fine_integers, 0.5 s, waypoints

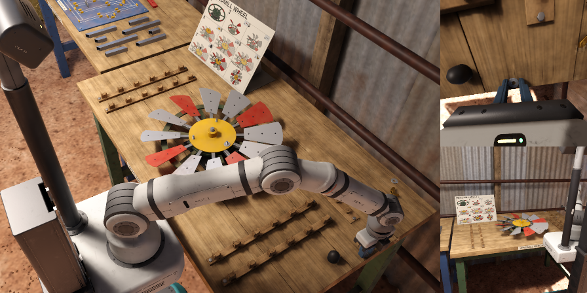R 678 -326 12, 0 0 -100, 100 -4 0, 22. Base. Camera -79 -660 1202, 36 58 -73, 86 -51 2
67833,-32564,1222,22598,21788,-69,2239,0,0,0

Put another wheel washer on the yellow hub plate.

66779,-27472,4831,22620,21801,26,24,9,0,-2
